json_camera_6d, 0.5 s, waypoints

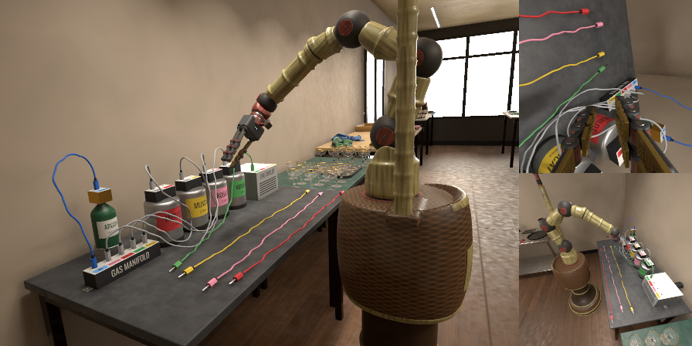R -102 -49 1235, -47 81 -34, -53 -57 -63, 28. Base. Camera 1265, -6 -98 -21
{"arm": {"position": [-0.102, -0.049, 1.235], "rotation": [0.706, 0.121, -0.698, -0.528, -0.568, -0.632], "gripper": 0.028}, "base": [0.000, 0.000, 0.000]}

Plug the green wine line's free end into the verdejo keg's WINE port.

{"arm": {"position": [-0.163, -0.005, 1.163], "rotation": [0.966, 0.208, -0.152, -0.081, -0.314, -0.946], "gripper": 0.028}, "base": [0.000, 0.000, 0.000]}
